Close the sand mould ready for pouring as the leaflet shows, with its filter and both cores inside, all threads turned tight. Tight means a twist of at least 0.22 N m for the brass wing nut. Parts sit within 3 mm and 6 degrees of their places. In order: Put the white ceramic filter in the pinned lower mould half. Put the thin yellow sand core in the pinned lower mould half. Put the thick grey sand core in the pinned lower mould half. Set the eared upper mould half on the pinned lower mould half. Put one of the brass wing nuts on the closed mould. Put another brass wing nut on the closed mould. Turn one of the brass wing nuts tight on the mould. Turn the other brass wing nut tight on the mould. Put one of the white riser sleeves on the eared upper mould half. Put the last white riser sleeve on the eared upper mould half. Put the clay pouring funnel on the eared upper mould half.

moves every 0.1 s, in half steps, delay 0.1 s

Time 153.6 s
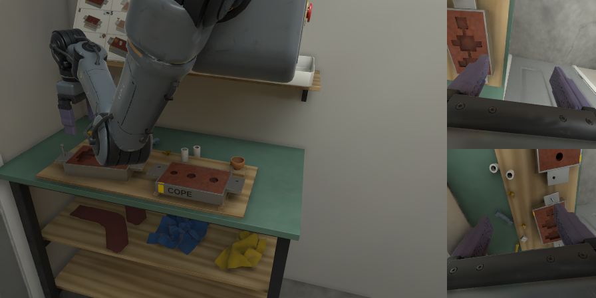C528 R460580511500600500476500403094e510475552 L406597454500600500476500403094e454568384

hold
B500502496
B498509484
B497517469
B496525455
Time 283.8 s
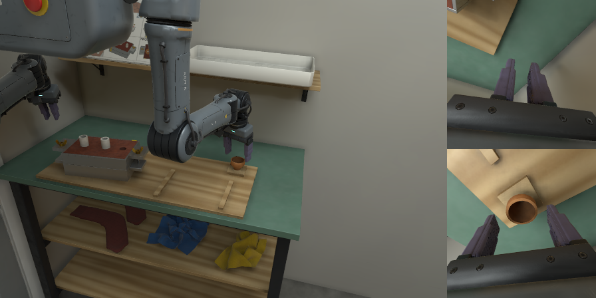C528 R518642502509599512419500559074e474582414 L348624526498596529400500492022e358578421

R501536504
R501536504
R500526503
R501514501
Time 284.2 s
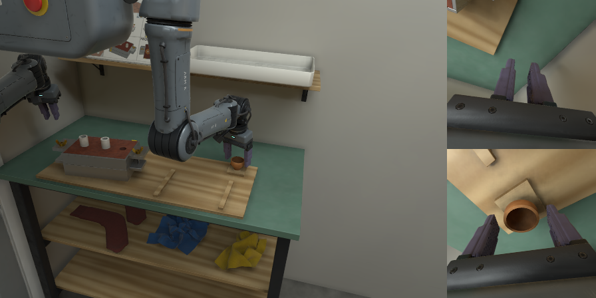C528 R519649503509599512419500559074e474582416 L348624526498596529400500492022e358578421

hold
R500500500
R500500500500500500460
R500500500500500500460
R500500500500500500460
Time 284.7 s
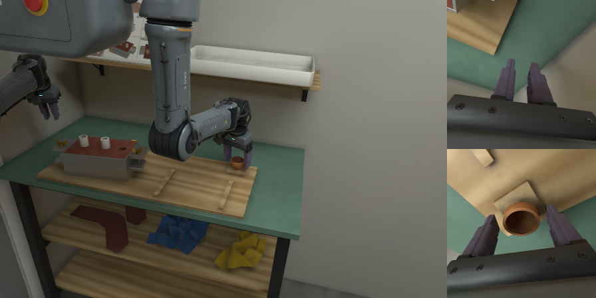C528 R519649503509599512419500559074e474582416 L348624526498596529400500492022e358578421

hold
R500500500500500500460
R500500500500500500460
R500500500500500500490
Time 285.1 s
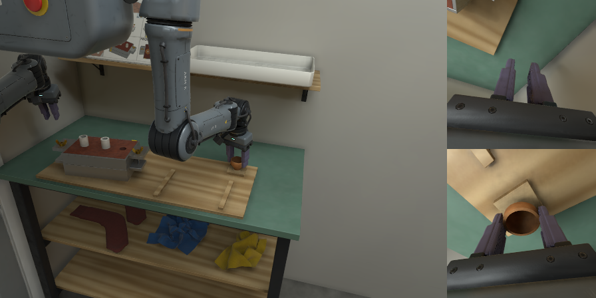C528 R519649503509599512419500559050e474582416 L348624526498596529400500492022e358578421

R500500500500500500490
R500500500500500500490
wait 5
R500494500
R500490500
R500484500
R500480500
R500476500
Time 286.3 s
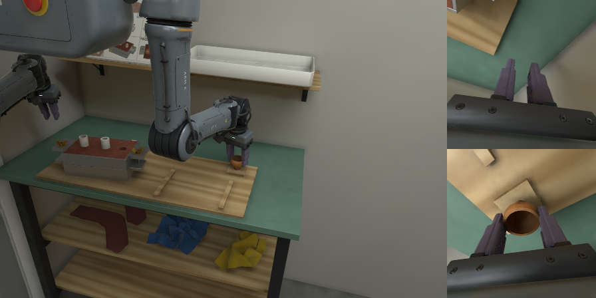C528 R519647503509599512419500559050e474582415 L348624526498596529400500492022e358578421

R496474499
R476472498499490501500
R449472496499480501500
R427468496499472501500
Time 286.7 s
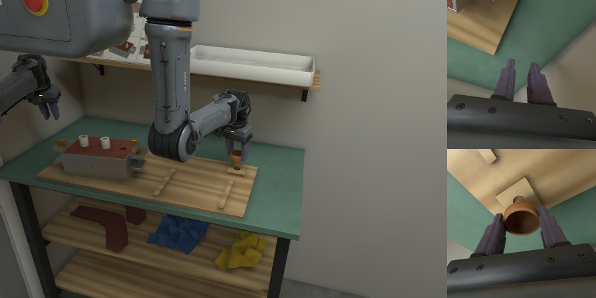C528 R515641503508599512416500555050e473582413 L348624526498596529400500492022e358578421

R415464493497468500500
R411460495497466500500
R411460495497464503500
R408460494497464503500
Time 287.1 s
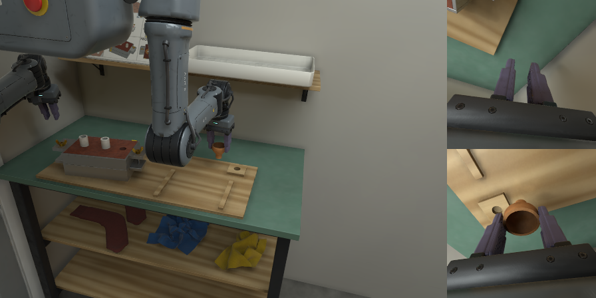C528 R494631501504599512404500529050e473582406 L348624526498596529400500492022e358578421

R408462494499464501500
R408466494499464501500
R407472493499466501500
R404476493499466501500
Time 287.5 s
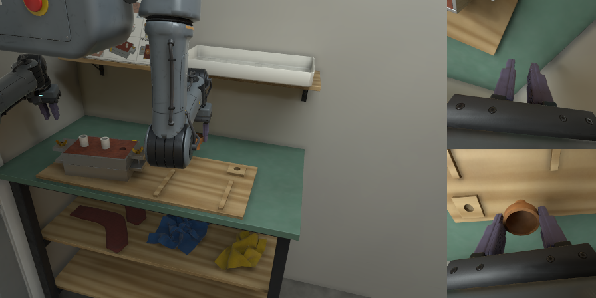C528 R473624500501599512400500503050e474581404 L348624526498596529400500492022e358578421

R404480493500464503500e490500504
R402482494501464501500e487502507
R400482494501466501500e490502513
R402486494501466501500e493502518
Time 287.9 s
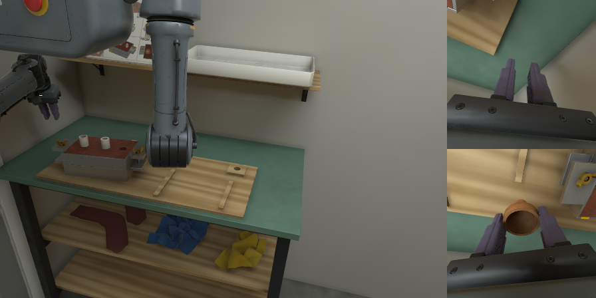C528 R455620499498599512402500479050e473582406 L348624526498596529400500492022e358578421

R402492494500464503500e490502521
R404504493500464503500e488502522
R405514494501466501500e490502524
R415522493501470501500
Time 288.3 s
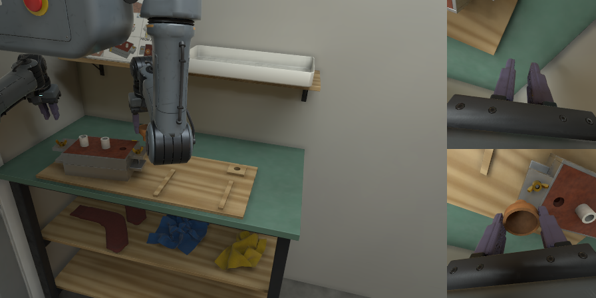C528 R433620498493599511411499454050e472582411 L348624526498596529400500492022e358578421

R429526496503474503500
R449528496503480503500
R466524497501486501500
R483514497500492500500
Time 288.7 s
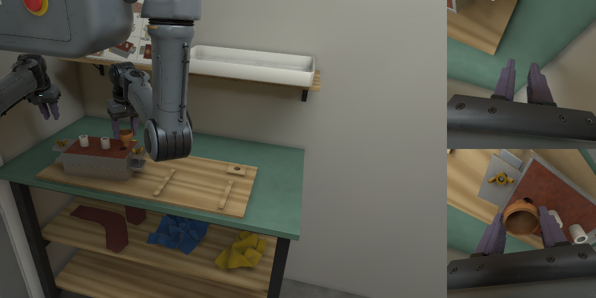C528 R420625497491599511421500439050e471582415 L348624526498596529400500492022e358578421

R494504500
hold
hold
R500500500
hold
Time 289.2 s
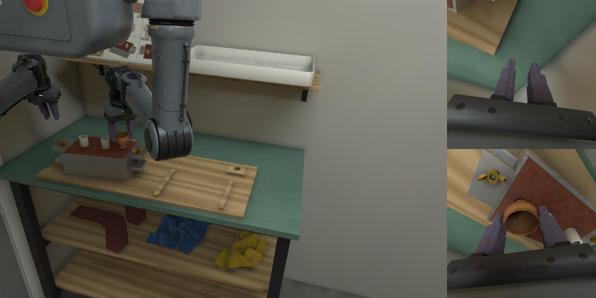C528 R418626497490599511422499437050e471582415 L348624526498596529400500492022e358578421

hold
R500502503
R500506503503500500500
R499506501
R500506500500500500500
R499508501
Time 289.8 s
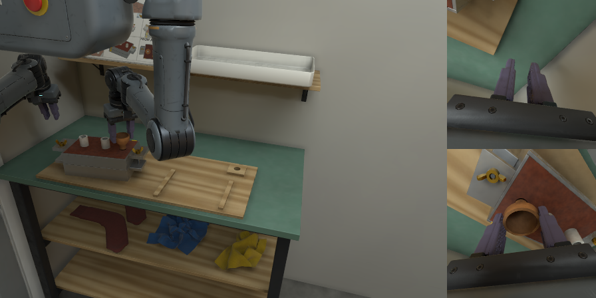C528 R418628497491599512422500437050e472582416 L348624526498596529400500492022e358578421

R500510500
hold
hold
hold
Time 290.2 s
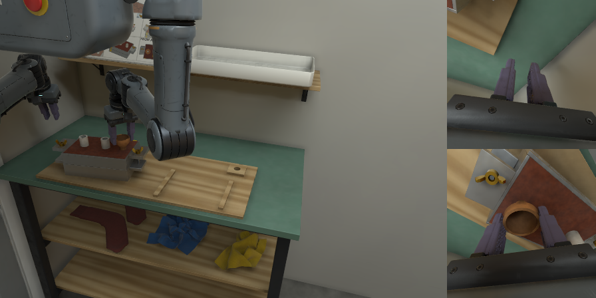C528 R418629497490599512422500437050e472582416 L348624526498596529400500492022e358578421

R500508500
R500514500500500500522
R500510500
hold
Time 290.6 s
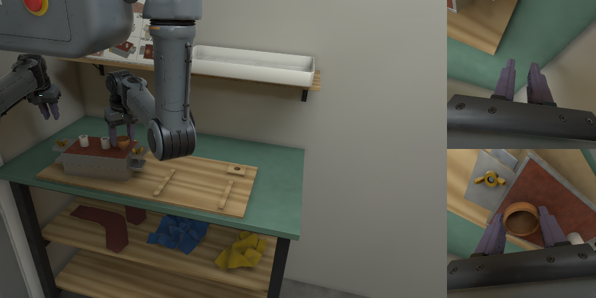C528 R418631497491599512422500437050e473582416 L348624526498596529400500492022e358578421

hold
hold
hold
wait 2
R500470500
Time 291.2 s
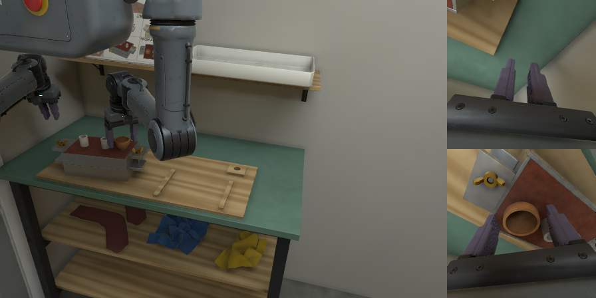C528 R418631497490599512422500437072e473582416 L348624526498596529400500492022e358578421

R499440496
R492440477
R489456455
R487460440
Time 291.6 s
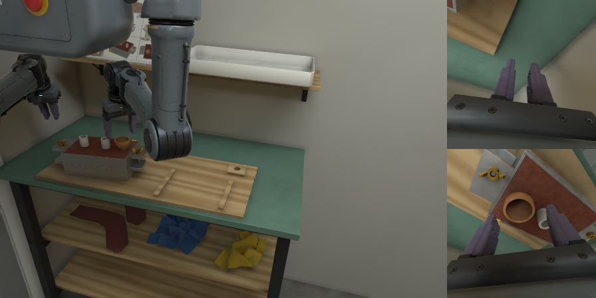C528 R417620494490599512422500437072e472582412 L348624526498596529400500492022e358578421

R487460440
R488464450
R491474462
R493486479
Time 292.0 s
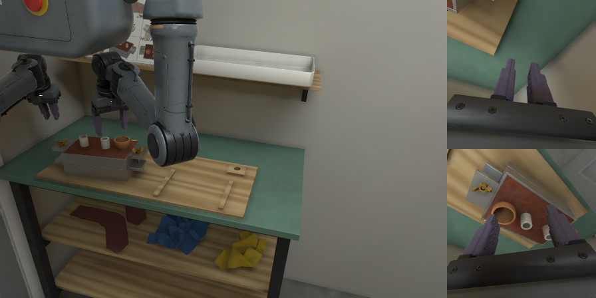C528 R414612482490599512422500437072e475582408 L348624526498596529400500492022e358578421

R499496493
hold
hold
hold
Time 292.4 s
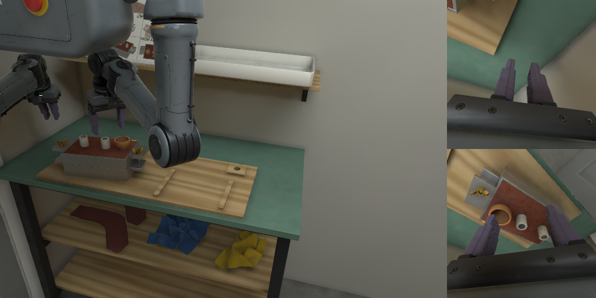C528 R414611480490599512422500437072e475582408 L348624526498596529400500492022e358578421

hold
hold
hold
hold
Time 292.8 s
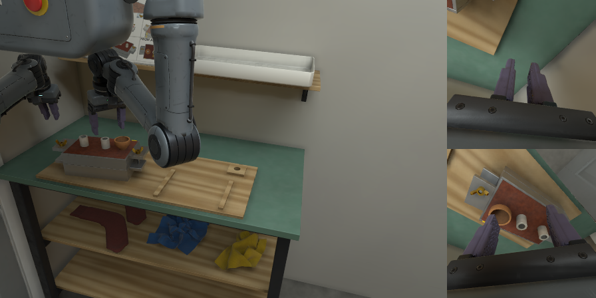C528 R414611480490599512422500437072e475582408 L348624526498596529400500492022e358578421

hold
